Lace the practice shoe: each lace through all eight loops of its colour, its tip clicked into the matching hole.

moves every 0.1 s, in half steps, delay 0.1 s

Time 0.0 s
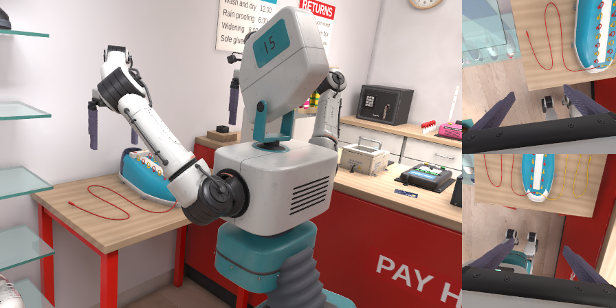C516 R519561566500600500568500573128e588522575 L418583531500600500568500573128e442531461

hold
R500496500 L500496500
R500488500e500488500 L500488500e500488500
R500476500e500474500 L500476500e499474498
R500466500e500464500 L500464500e499464498
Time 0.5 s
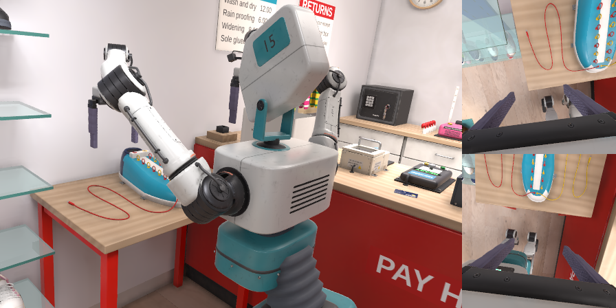C516 R519559566500600500568500573128e588521575 L418581531500600500568500573128e442530461

R500456500e499460498 L500456500e501460502
R500450500e496458498 L500450500e502458503
R500452500e497458500 L500452500e501458502
R500458500e500458500 L500458500e500458500
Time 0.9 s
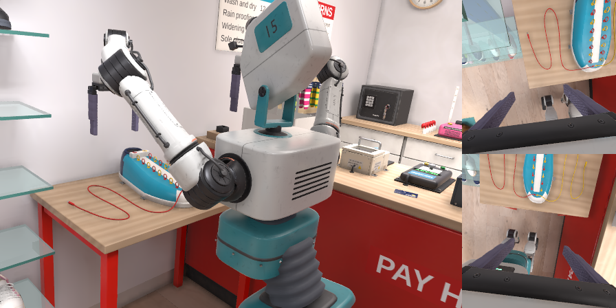C516 R519549566500600500568500573128e588512575 L418570531500600500568500573128e442521462

R500460500e500460500 L500462500e500458500
R500460500e500460500 L500462500e500460500
R500460500e500460500 L500460500e500460500
R500460500e500460500 L500460500e500460500
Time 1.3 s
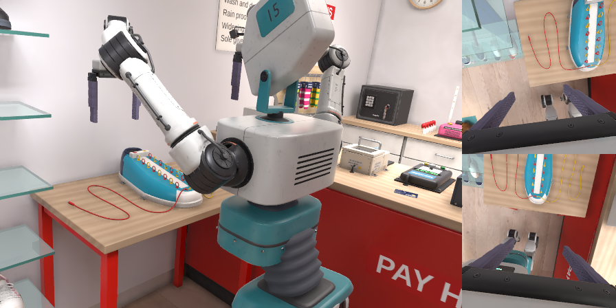C516 R519540566500600500568500573128e587503575 L418561531500600500568500573128e442512462

R500464500e501460502 L500462500e500460500
R500462500e500460500 L500460500e500460500
R500460500e500460500 L500460500e500460500
R500460500e500460500 L500462500e500460500
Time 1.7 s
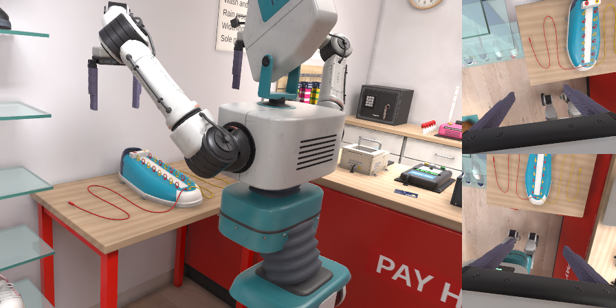C516 R519531566500600500568500573128e588494575 L418552531500600500568500573128e442503462

R500460500e500460500 L500462500e500460500
R500460500e500460500 L500460500e500460500
R500464500e501460502 L500462500e499462498
R500472500e504462502 L500470500e496462498
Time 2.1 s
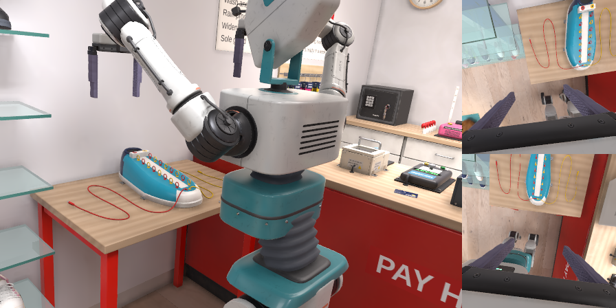C516 R519522566500600500568500573128e587485575 L418544531500600500568500573128e442494461

R500482500e504474502 L500484500e498474497
Le499490498
R500500500
hold
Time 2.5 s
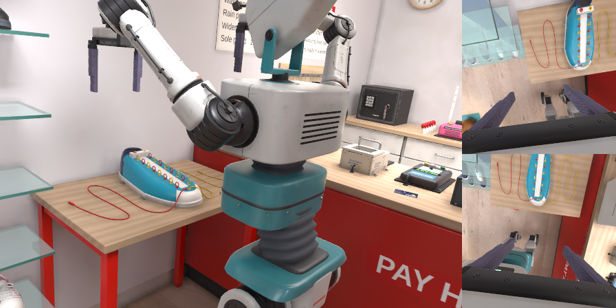C516 R519519565500600500568500573128e588479575 L418541531500600500568500573128e442488461

hold
hold
B500500495
B500500483
B500500467
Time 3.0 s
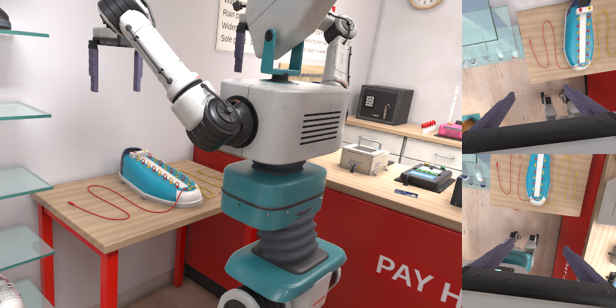C516 R520519566500600500569500572128e589479575 L419541532500600500569500572128e441488462

L502498503 B500500453
R504500502 B500500442
L501500502 B500500435
L501500502 B500500432
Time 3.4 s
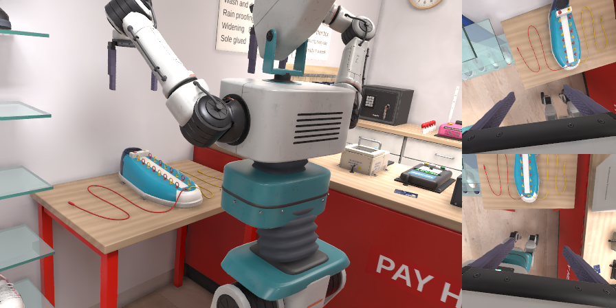C516 R534519569500600500579500561128e602479568 L429541551500600500579500561128e441488476

B500500432
B500500436
B500500443
B500500454
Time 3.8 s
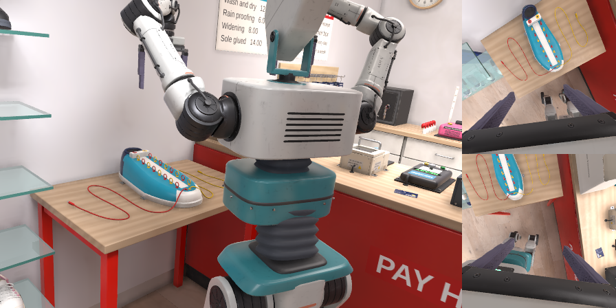C516 R554519569500600500590500543128e620479554 L447541574500600500590500543128e443488498

B500500468
L496500498 B500500483
R496500501 L495500496 B503500499
B513500514
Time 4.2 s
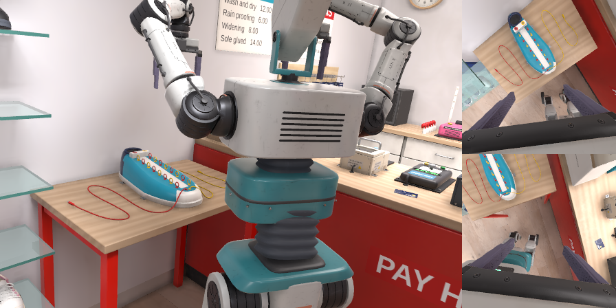C516 R561519568500600500593500535128e628479546 L455541582500600500594500535128e446488509

B526501527
B539501538
B550502547
R497500502 L497502502 B556503554
